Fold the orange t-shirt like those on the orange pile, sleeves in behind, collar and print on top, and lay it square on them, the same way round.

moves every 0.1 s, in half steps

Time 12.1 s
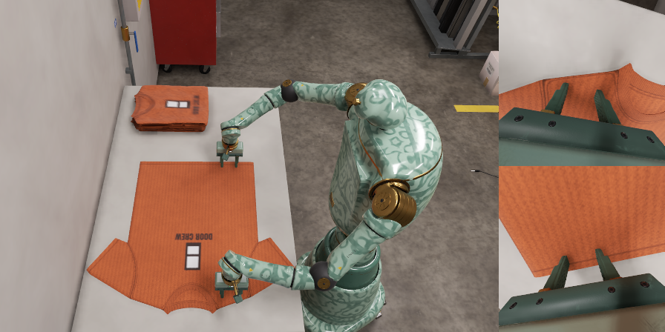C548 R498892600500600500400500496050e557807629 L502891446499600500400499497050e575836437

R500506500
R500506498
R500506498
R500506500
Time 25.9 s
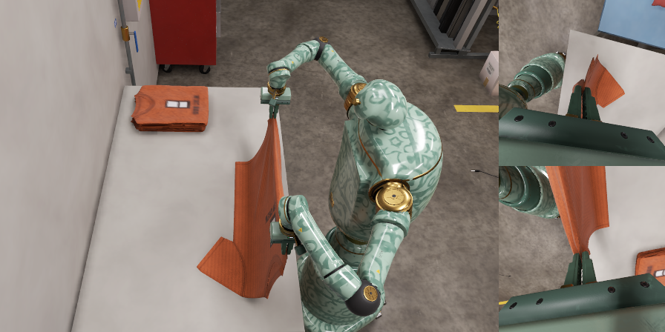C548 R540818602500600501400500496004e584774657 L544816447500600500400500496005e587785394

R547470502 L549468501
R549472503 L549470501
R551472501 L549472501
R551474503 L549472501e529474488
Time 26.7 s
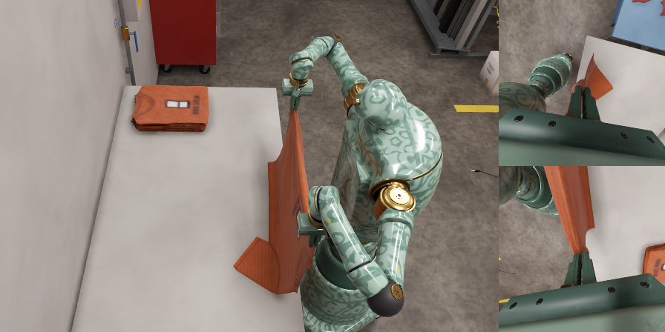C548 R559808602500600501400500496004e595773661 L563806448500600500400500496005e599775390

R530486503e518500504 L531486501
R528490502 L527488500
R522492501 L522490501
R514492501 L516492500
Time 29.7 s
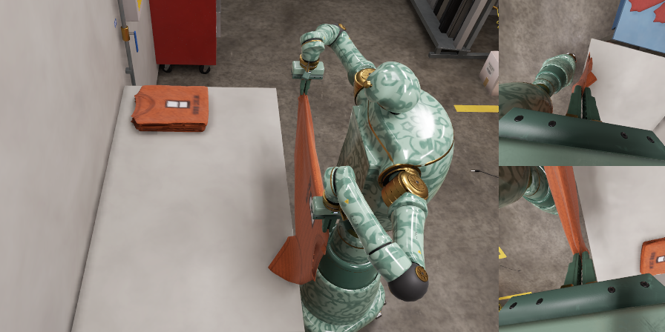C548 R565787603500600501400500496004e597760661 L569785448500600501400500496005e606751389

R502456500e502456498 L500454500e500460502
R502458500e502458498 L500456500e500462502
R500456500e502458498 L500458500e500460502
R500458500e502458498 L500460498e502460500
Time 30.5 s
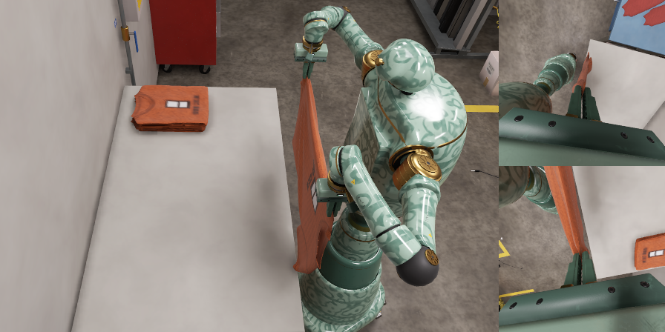C548 R565768603500600501400500496004e598741660 L569766448500600500400500496005e606734390

R500464500e506458501 L498464500e502460500
R500474500e506468501 L500474500e500470500
R500486502 L500486498
hold
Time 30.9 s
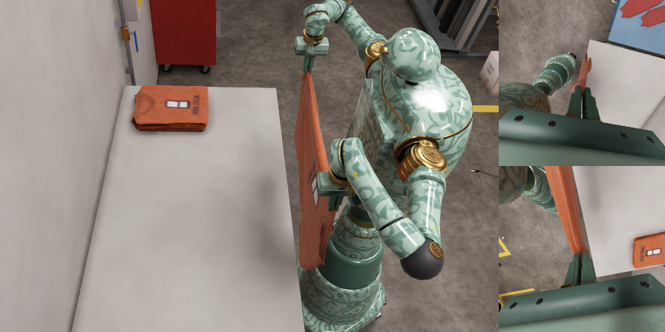C548 R565763603500600501400500496004e599734661 L569761448500600500400500496005e607728390

R502498500
hold
hold
L502498500
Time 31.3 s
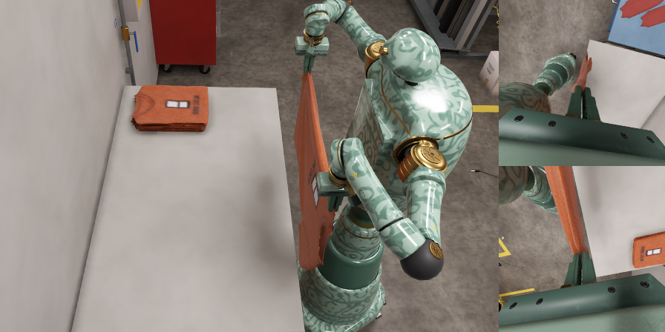C548 R565763603500600501400500496004e599734661 L569761448500600500400500496005e607728390

hold
hold
hold
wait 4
R504500501500500498500 L504498499498500498500
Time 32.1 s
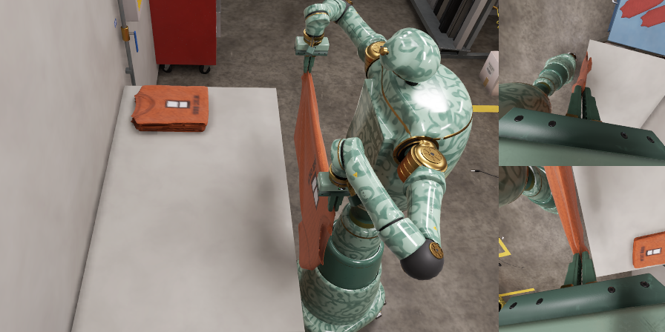C548 R565763603500600501400500496004e599734661 L569761448500600500400500496005e607728390

R510500502501500496500 L510500500499500496500
R516500502499500494500 L516502502499500494500e506490499
R520502500500500492500 L520504500500500492500e515478499
R522506501500500490500 L522504501500500490500e515476499
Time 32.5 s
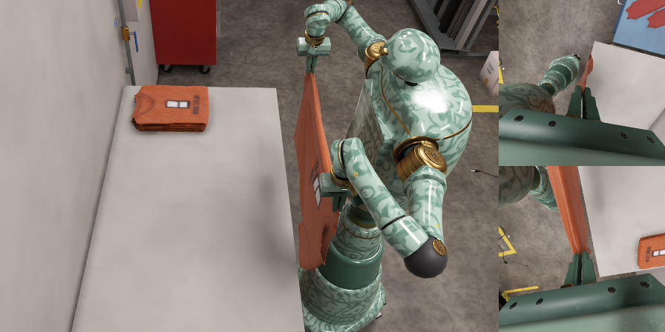C548 R568763603505600501400505496004e599734661 L573761448506600500400506496005e608725390

R520508502501500488500 L520506500500500490500e510482500
R516508502501500488500 L516508500500500490500e508486500
R512510501500498490500 L513510499500500490500e504490501
R510512500499498494500 L510512500500500492500e502496498
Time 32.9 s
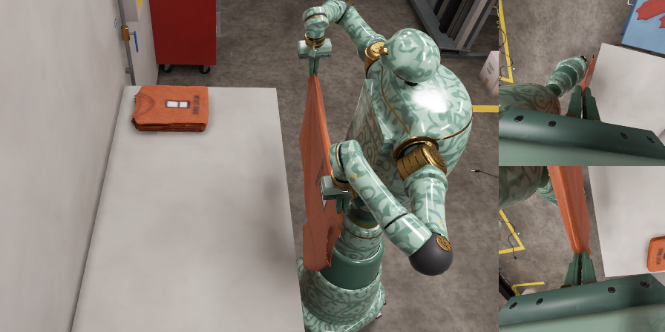C548 R571766603513599501401513496004e600735661 L576764448513599501401513496005e610722390

R508516500 L508516500
R506520501500500498500 L506520499
R504524501 L506524501
R504528501 L504528501
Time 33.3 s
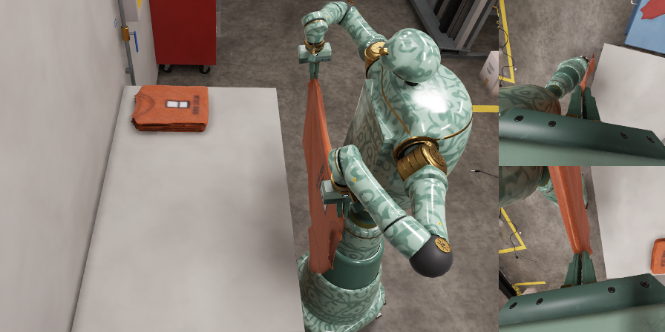C548 R573771603514599501401514496004e602736661 L577769448514599500401514497005e610724389

R502530500 L502530498
R502526500 L502526498
R502518500 L502518500
R502508500 L500508500
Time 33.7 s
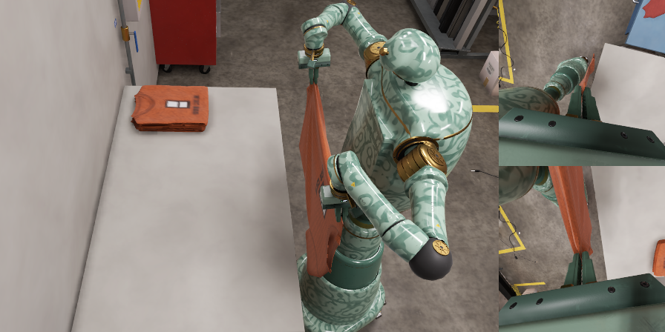C548 R573775603514599501401514496004e604736662 L577773448514599500401514496005e610726389

hold
hold
hold
hold
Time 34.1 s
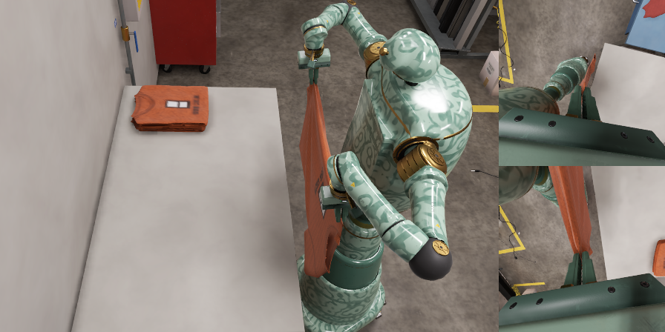C548 R573776603514599501401514496004e604736662 L577774448514599500401514496005e610726389

hold
hold
hold
hold
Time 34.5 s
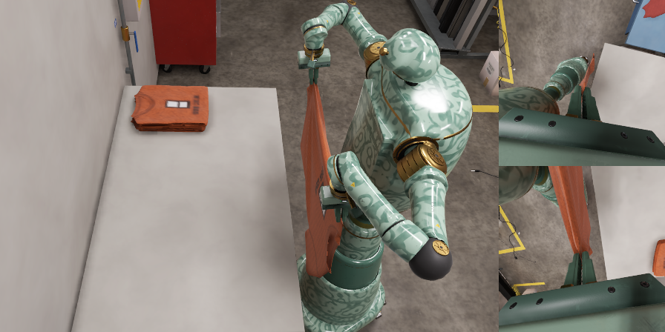C548 R573776603514599501401514496004e604736662 L577774448514599500401514496005e611726389

hold
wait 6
B501500500
B505500500
B512500500
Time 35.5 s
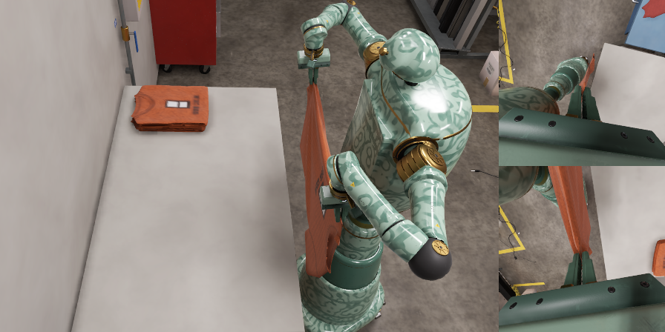C548 R572775603514599501401514496004e603736662 L576774448514599500401514496005e610726389

B518500500
R494502501 L494502499 B523500500
B527500500
B530500500
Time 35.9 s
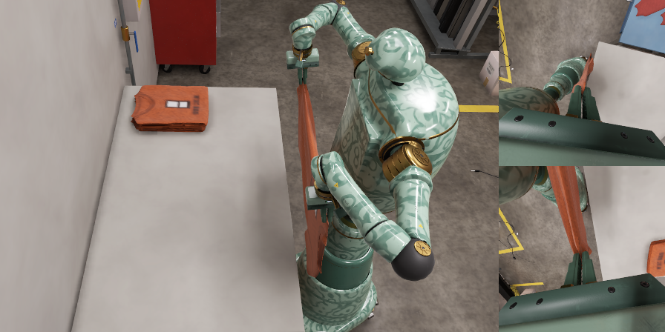C548 R561776603514599501401514496004e594736661 L565774448514599501401514496005e601726389

B530500500
B528500500
B525500500
B520500500
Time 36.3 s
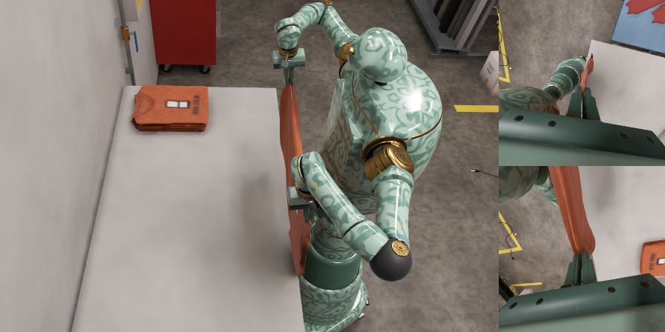C548 R549776602514599501401514496004e582736661 L554774447514599501401514496005e589726388

B514500500
B507500500
hold
hold
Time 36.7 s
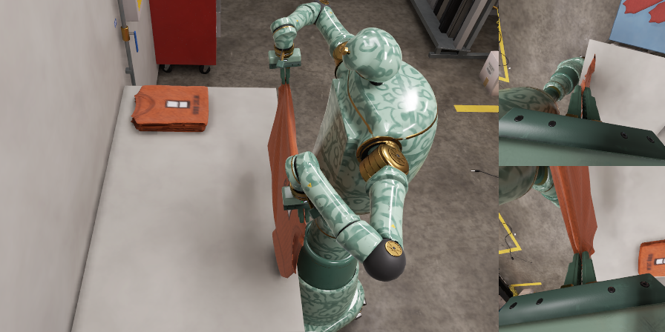C548 R547776602514599501401514496004e578736661 L551774447514599500401514496005e585726388

hold
hold
hold
hold
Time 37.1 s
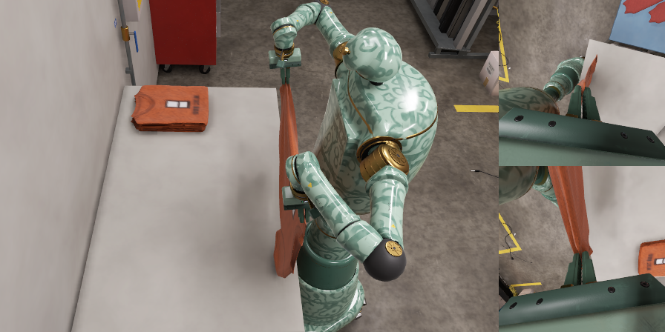C548 R547776602514599501401514496004e578736661 L551774447514599500401514496005e585726388

hold
hold
hold
hold
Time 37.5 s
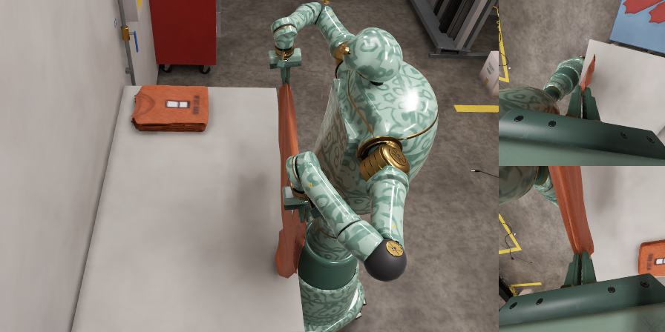C548 R547776602514599501401514496004e578736661 L551774447514599500401514496005e585726388

hold
hold
R496504499 L496504499
R490510500 L490510500
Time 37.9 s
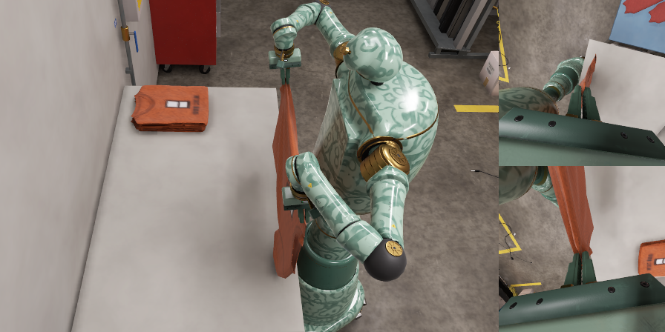C548 R547776602514599501401514496004e578736661 L551775447514599500401514496005e585726388

R485516501500500502500 L486516499500500502500
R482520500 L482520500
R478524499502500502500 L478524499
R474526498501500504500 L474526498500500502500
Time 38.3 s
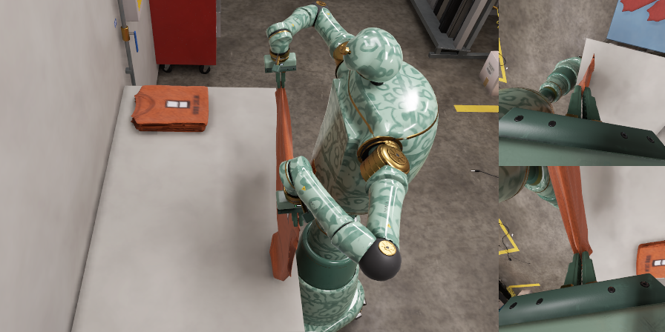C548 R542781602513599501401513496004e576738660 L547779447513599500401513496005e582727388

R467532499 L469532499501500504500
R465534500499500504500 L466536499
R463536500499500504500 L464538498499500504500
R461536500 L464538498499500506500
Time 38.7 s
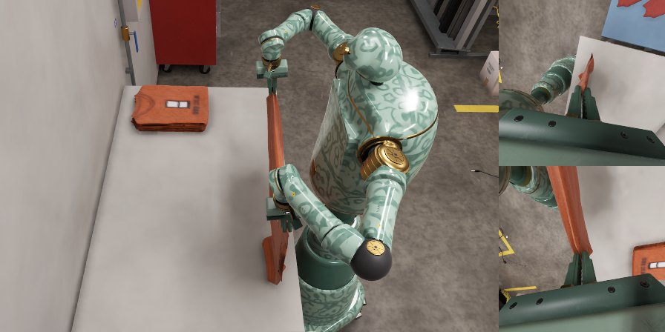C548 R535789601511599500401511496004e573741659 L539787447511599500401511496005e578729389

R464538498501500504500 L464538498
R464538498501500506500 L464538498501500504500
R461536500 L462538498501500504500
R461536500499500504500 L461536500499500504500
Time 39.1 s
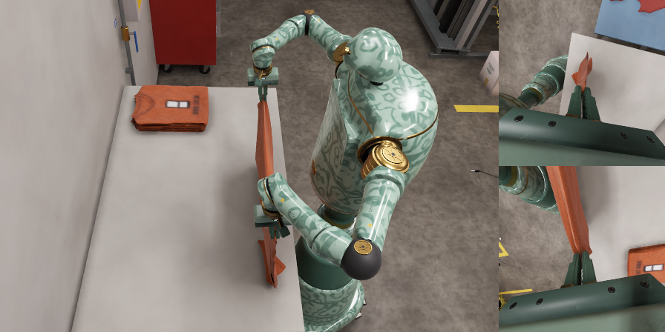C548 R527797601508600500400508496004e569746657 L531795446509600501400509496005e573731391

R463536500 L463536500499500504500
R463536500501500504500 L463536500499500504500
R464536498 L462536498499500504500
R462536498 L462536498501500504500
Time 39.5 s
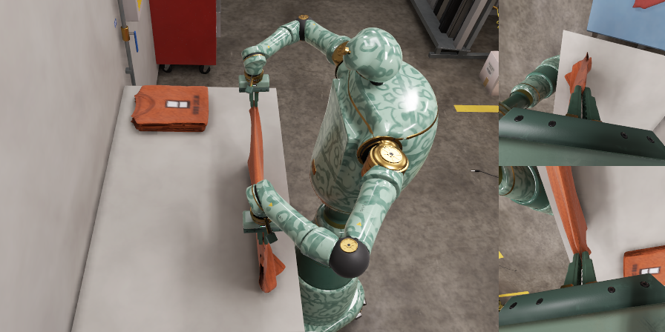C548 R519805601507600500400507496004e564750654 L523803446507600500400507496005e568734393

R461536500499500504500 L462538498
R461536500 L462536498499500504500
R461534500 L461536500499500504500
R461534500502500502500 L461536500
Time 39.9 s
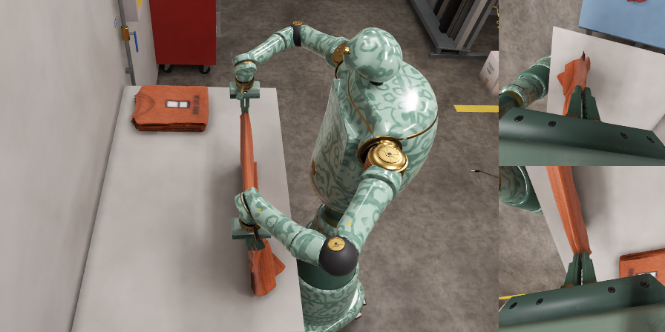C548 R510813601505600500400505496004e560754651 L515811446505600500400505497005e562738396

R461536500501500504500 L462536498e474510517
R464536498 L462534498499500504500
R464534498 L461536500
R461534500499500504500 L461536500499500504500
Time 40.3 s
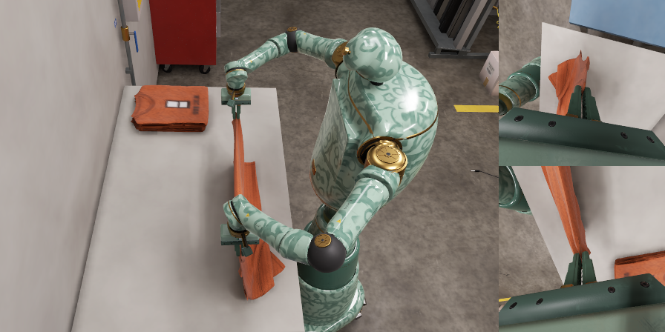C548 R502821600504600500400504496004e556759647 L506819446504600500400504497005e556741400

R461534500 L462534498
R461534500 L460534497501500504500
R462534498501500504500 L462536498
R462534498 L461534500499498504500
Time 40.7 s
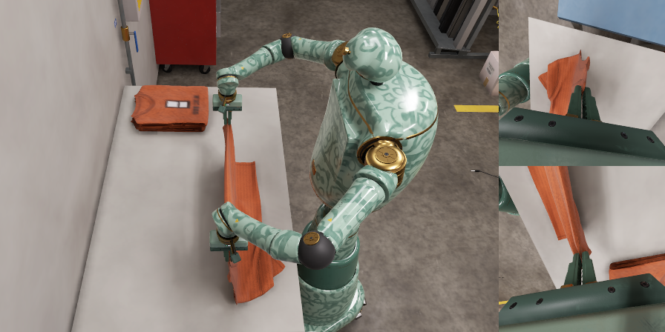C548 R494829600502600500400502496004e551763642 L498827445503600500400503497005e552745405

R466530499 L463530500
R469526501 L469526499499500504500
R473522500500500502500 L474522498
R480518500 L480518500
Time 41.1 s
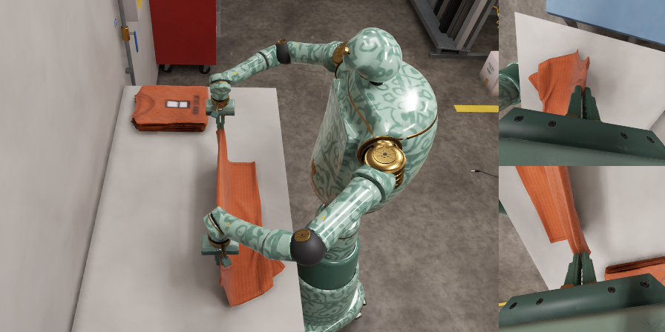C548 R487835600501600500400501496004e547766637 L491833445501600500400501496005e548749409

R484514500 L484514498
R488510499500500502500 L488510499
R494504501 L492506500
R498500500
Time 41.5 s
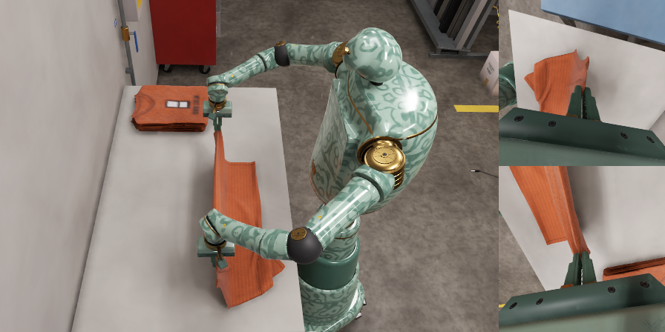C548 R485837600501600500400501496004e546767635 L489835445501600500400501496005e546751412

hold
hold
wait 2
L500498498
L502496498
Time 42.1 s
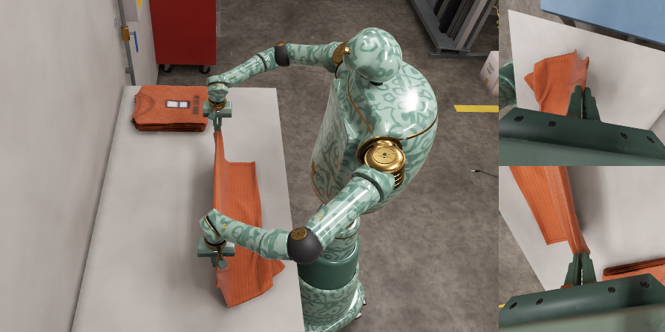C548 R485837599500600500400500496004e546767635 L489835445501600500400501496005e546751412

hold
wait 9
L500498500
Re501508504 Le501500496
hold
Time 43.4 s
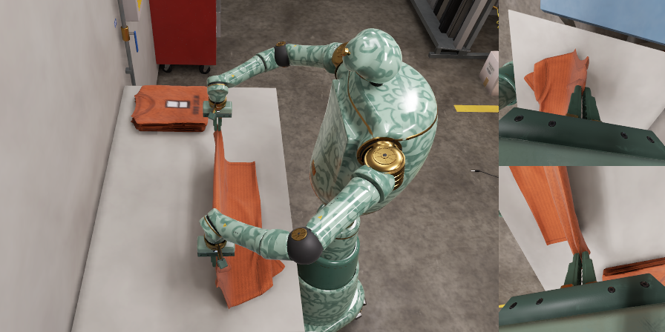C548 R485837599500600500400500496004e546768635 L489835445500600500400500496005e546751411

Re501512506 Le502508492
R500494502e498512508 Le502510492
Re498514508 L502498498500500500500e502512490
Re498512508 L500496498e504510491
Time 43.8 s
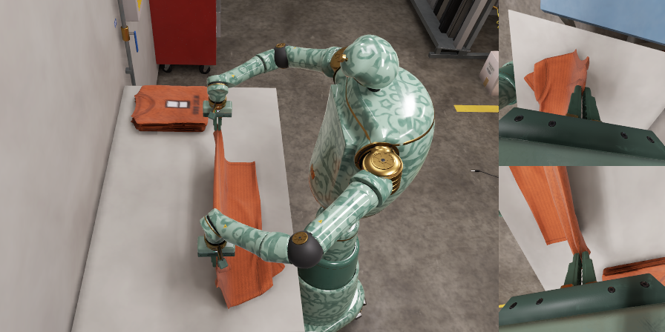C548 R485836600500600500400500496004e546770637 L489834445500600500400500496005e546753410

Re498516508 Le502514492
Re498518510 Le502516492
Re498518510 Le502516490
R502498500e496520509 Le502518490
